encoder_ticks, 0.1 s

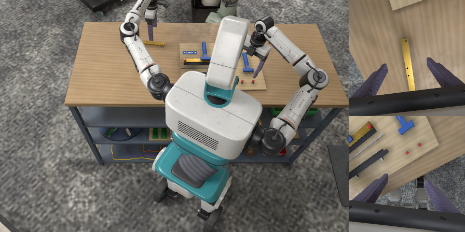R joints 102 11 -80 81 -75 103 -99, 437 2 180, -8 4 -100, -13 -99 -3, 100. L joints 106 62 -105 51 96 -94 -78, 494 589 96, 0 0 -100, -91 -41 0, 107. Torso joints 330. Base. Camera -539 -177 1206, 46 27 -84, 53 -85 2
3210,2170,1138,2970,1196,3219,922,100,3251,2756,852,2627,3143,978,1162,107,330,0,0,2048

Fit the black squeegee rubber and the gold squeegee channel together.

3190,2130,1126,2913,1222,3178,992,71,3243,2760,852,2632,3144,988,1164,77,329,0,0,2048
